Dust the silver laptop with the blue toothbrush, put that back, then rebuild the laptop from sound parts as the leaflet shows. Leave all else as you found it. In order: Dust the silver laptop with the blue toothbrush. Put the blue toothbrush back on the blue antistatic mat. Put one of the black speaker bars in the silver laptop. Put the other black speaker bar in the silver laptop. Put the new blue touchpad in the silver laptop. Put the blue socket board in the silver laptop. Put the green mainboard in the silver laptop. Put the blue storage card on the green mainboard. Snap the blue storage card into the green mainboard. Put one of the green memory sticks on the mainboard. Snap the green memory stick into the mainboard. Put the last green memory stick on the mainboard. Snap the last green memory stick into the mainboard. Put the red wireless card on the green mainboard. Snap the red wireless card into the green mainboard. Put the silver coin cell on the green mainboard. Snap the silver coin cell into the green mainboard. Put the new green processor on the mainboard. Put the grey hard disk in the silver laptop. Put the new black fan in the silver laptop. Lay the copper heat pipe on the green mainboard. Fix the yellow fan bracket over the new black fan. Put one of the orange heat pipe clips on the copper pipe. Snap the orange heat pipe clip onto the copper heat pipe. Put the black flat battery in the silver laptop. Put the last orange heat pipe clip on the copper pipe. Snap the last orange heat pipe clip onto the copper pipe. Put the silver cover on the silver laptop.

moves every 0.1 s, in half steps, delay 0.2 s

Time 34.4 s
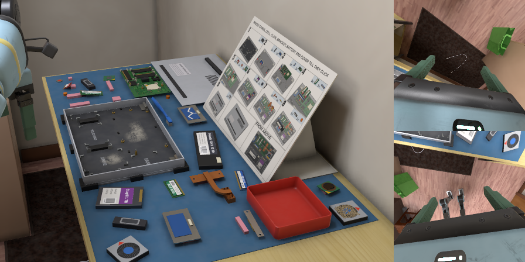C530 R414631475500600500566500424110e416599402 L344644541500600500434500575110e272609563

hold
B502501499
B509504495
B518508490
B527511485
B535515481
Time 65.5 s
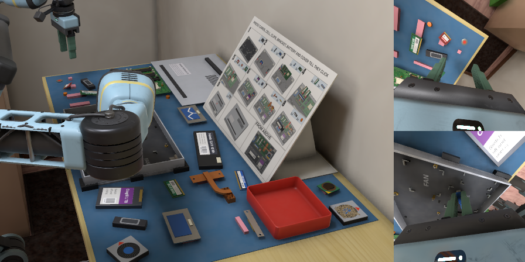C530 R454679521482597514435499424010e466616436 L398662648500600500444500583061e323620658

R485504474e493492474
R469504453
R471504455
R493504486
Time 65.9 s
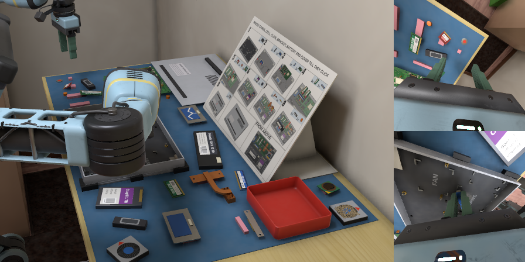C530 R455679521483597515435501424010e467616438 L399662648500600500444500583061e323620658

R519504518
R535504538
R533504538
R510504512
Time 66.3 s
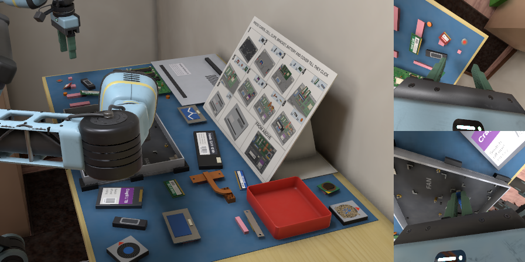C530 R456679520482597514435499424010e467616437 L398662648500600500444500583061e323620658

R487504483
R472504466
R471502463500500500500
R482490478
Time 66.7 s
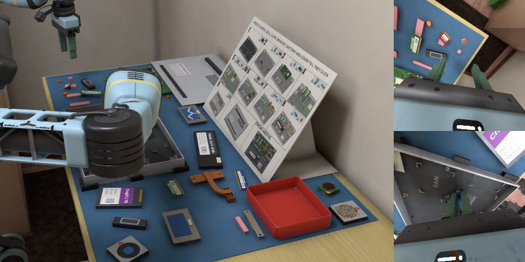C530 R456679520483597515435500424010e467616437 L399662648500600500444500583061e323620658

R493476492
R507462508498502500500e500474508
R516460520496506497500
R536468542495514497500
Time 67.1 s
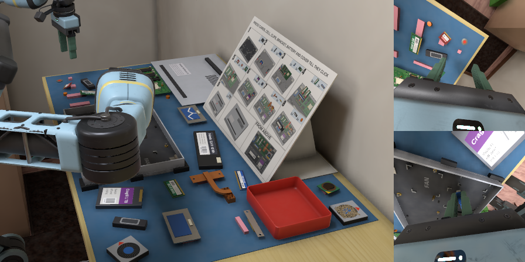C530 R453676517483597515435500424010e465615432 L399662648500600500444500583061e323620658

R550480562493522494500
R563484579491526492500
R572484587490528490500e509480596
R574484587489530492500e501476600
